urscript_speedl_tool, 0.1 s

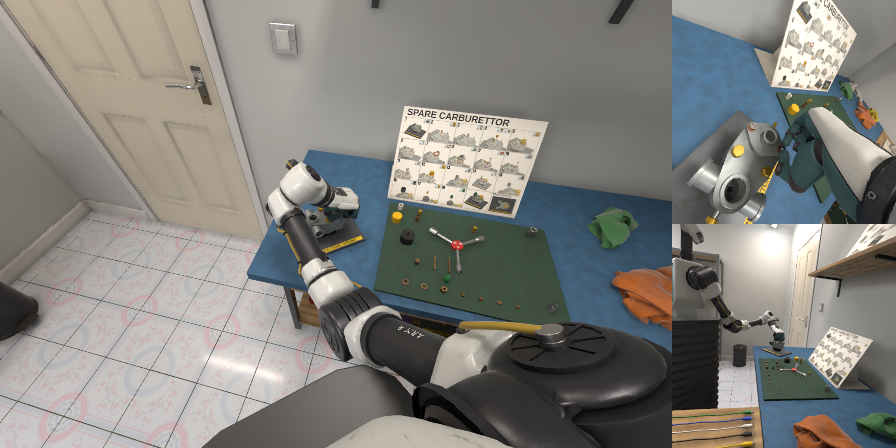R 19 596 534, 4 100 3, 86 -5 51, 0, tips 16 35 106, 19 56 108, 7 43 70, -10 41 62, -21 40 56. Base. Head -26 49. Camera 694, 0 76 65, 100 0 0

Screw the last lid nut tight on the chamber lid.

speedl(in_tool([-0.005, -0.002, 0.000, -0.03, -0.06, 0.93]), a=5)
rq_move(255)
set_thumb([-0.003, 0.009, -0.008])
set_index([0.000, -0.019, -0.009])
set_middle([0.000, 0.000, -0.010])
set_ring([0.000, 0.000, 0.000])
set_little([0.000, 0.000, 0.000])
set_base([0.000, 0.000, 0.00])
set_head([0.00, 0.00])
